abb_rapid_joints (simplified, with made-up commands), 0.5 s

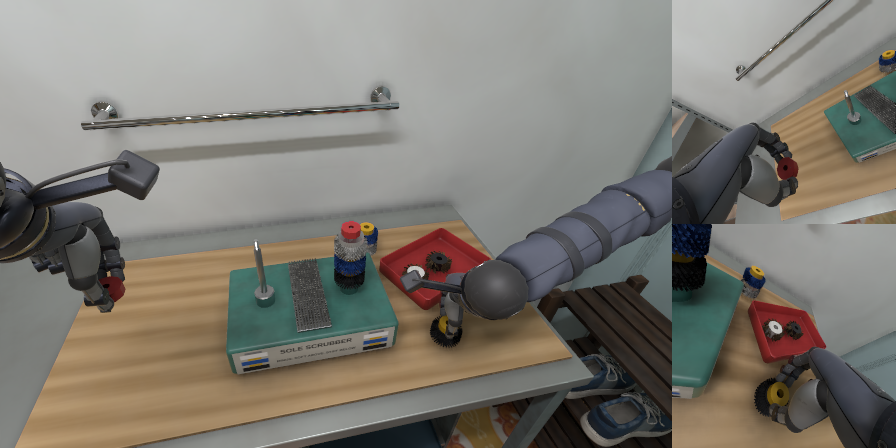R joints 93 18 -108 116 -124 96 -51, 469 -51 49, 0 0 -100, 88 -48 0, 31, tips 15 22 124, 24 68 125, 6 68 125, -10 43 56, -22 42 51. L joints 118 86 -90 112 84 -83 29, 467 430 284, 0 0 -100, -100 -6 0, 25, tips 15 -26 124, 23 -66 126, 6 -66 125, -10 -43 56, -22 -42 51. Torso joints 623. Base. Camera 131 268 576, 77 -23 -60, -29 -96 0
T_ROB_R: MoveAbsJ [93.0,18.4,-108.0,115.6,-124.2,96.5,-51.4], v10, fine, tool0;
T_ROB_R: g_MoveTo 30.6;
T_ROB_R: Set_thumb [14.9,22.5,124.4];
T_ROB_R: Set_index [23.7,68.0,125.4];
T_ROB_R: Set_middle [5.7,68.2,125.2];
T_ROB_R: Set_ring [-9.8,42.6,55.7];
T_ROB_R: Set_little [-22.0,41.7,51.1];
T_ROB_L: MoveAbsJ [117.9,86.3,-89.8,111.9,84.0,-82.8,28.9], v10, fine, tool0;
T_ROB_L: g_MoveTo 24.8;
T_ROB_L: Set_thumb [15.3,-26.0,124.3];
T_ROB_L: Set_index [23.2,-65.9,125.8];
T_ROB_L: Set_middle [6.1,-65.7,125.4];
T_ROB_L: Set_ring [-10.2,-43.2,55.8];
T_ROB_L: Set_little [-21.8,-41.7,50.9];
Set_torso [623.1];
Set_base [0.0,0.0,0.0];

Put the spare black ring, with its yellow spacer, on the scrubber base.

T_ROB_R: MoveAbsJ [90.8,26.2,-108.4,124.1,-136.3,90.0,-42.7], v80, fine, tool0;
T_ROB_R: g_MoveTo 65.2;
T_ROB_R: Set_thumb [14.8,6.1,124.4];
T_ROB_R: Set_index [23.7,86.4,125.4];
T_ROB_R: Set_middle [5.8,86.9,125.2];
T_ROB_R: Set_ring [-9.8,40.9,62.7];
T_ROB_R: Set_little [-20.9,39.3,57.5];
T_ROB_L: MoveAbsJ [117.9,86.3,-89.8,111.8,84.0,-82.7,28.8], v10, fine, tool0;
T_ROB_L: g_MoveTo 10.1;
T_ROB_L: Set_thumb [16.4,-39.2,120.9];
T_ROB_L: Set_index [22.7,-59.0,124.1];
T_ROB_L: Set_middle [5.9,-58.9,123.0];
T_ROB_L: Set_ring [-10.6,-42.8,55.3];
T_ROB_L: Set_little [-21.4,-41.6,50.8];
